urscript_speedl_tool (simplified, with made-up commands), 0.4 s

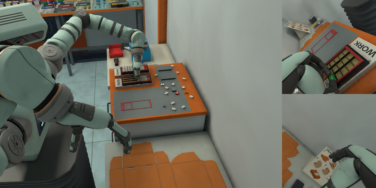R -91 358 318, 0 100 0, 100 0 3, 81, tips 13 -10 103, 18 89 104, 3 90 105. L -56 718 1105, -9 100 -1, -16 0 99, 5, tips 14 -25 90, 15 -49 92, 6 -37 58. Base. Camera 1666, -2 60 80, 100 4 0

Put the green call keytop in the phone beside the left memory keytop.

right: speedl(in_tool([0.000, 0.000, 0.000, 0.00, 0.00, 0.00]), a=5)
right: rq_move(0)
right: set_thumb([0.000, 0.000, 0.000])
right: set_index([0.000, 0.000, 0.000])
right: set_middle([0.000, 0.000, 0.000])
left: speedl(in_tool([-0.010, -0.007, -0.016, 0.01, -0.01, -0.05]), a=5)
left: rq_move(224)
left: set_thumb([-0.002, 0.008, 0.001])
left: set_index([-0.003, -0.016, 0.002])
left: set_middle([0.000, 0.000, 0.003])
set_base([0.000, 0.000, 0.000])
